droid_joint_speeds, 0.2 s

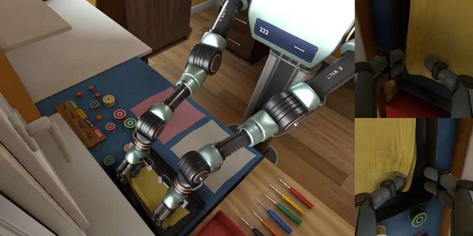R joints 45 -13 36 -15 -54 13, 729 -104 33, 47 0 -88, 88 0 47, 30, tips 0 -24 145, 12 23 147, -12 23 146. L joints 47 -14 33 -17 -53 15, 729 89 34, 47 0 -88, -88 0 -47, 31, tips 0 25 145, 12 -23 147, -12 -23 146. Torso joints 705. Base. Camera 891 266 837, -46 -44 -77, -73 68 5

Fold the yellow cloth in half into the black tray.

[-0.01, 0.00, 0.04, 0.00, -0.02, -0.01, 0.75, 0.000, 0.000, 0.000, 0.000, 0.000, 0.000, 0.000, 0.000, 0.000, 0.01, 0.00, 0.02, 0.00, -0.03, -0.01, 0.76, 0.000, 0.000, 0.000, 0.000, 0.000, 0.000, 0.000, 0.000, 0.000, 0.000, 0.000, 0.000, 0.00]
